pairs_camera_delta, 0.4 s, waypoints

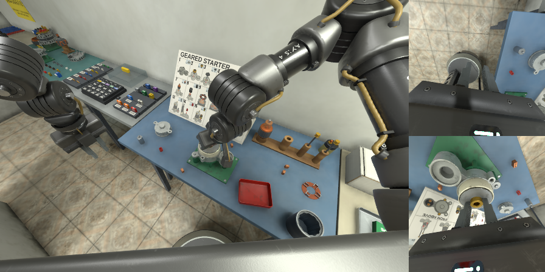R 19 22 549, -19 25 95, -90 34 -27, 27. L -342 49 500, 0 62 78, 65 -59 47, 26. Base. Camera 563, 0 -63 -78

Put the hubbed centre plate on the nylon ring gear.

R: position x=+0 y=+4 z=+5 rotation rx=-0.4 ry=-0.1 rz=+0.0 grip=-4 | L: position x=-1 y=+1 z=-1 rotation rx=+0.0 ry=-0.1 rz=+0.0 | base forward=+0 left=+0 turn_left=+0.0
